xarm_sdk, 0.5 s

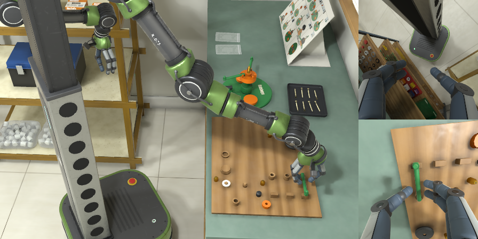R 521 -624 906, -1 1 -100, -87 50 1, 22, tips 0 -20 146, 12 19 147, -12 19 147. L 116 188 961, -9 -39 -92, -24 90 -36, 49, tips 0 34 146, 12 -32 146, -12 -33 147. Base. Camera -293 -1303 2118, 32 65 -69, 89 -45 -1
right.set_servo_cartesian([520.8, -623.5, 906.1, 179.6, 0.1, -119.7])
right.set_gripper_position(148)
right.move_thumb(0.0, -20.0, 145.7)
right.move_index(11.5, 19.0, 147.0)
right.move_middle(-11.5, 19.1, 146.7)
left.set_servo_cartesian([116.4, 188.1, 961.4, -158.6, -10.3, -168.9])
left.set_gripper_position(332)
left.move_thumb(0.0, 33.7, 145.6)
left.move_index(11.5, -32.4, 146.2)
left.move_middle(-11.5, -32.9, 146.7)
base.move(0.0, 0.0, 0.0)

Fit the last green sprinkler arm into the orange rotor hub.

right.set_servo_cartesian([520.3, -623.9, 890.7, 179.7, 0.0, -119.7])
right.set_gripper_position(146)
right.move_thumb(0.0, -20.1, 145.6)
right.move_index(11.5, 19.1, 147.0)
right.move_middle(-11.5, 19.2, 146.6)
left.set_servo_cartesian([116.4, 188.3, 961.4, -158.6, -10.3, -168.9])
left.set_gripper_position(336)
left.move_thumb(0.0, 34.0, 145.6)
left.move_index(11.5, -32.7, 146.2)
left.move_middle(-11.5, -33.5, 146.7)
base.move(0.1, 0.0, 0.0)
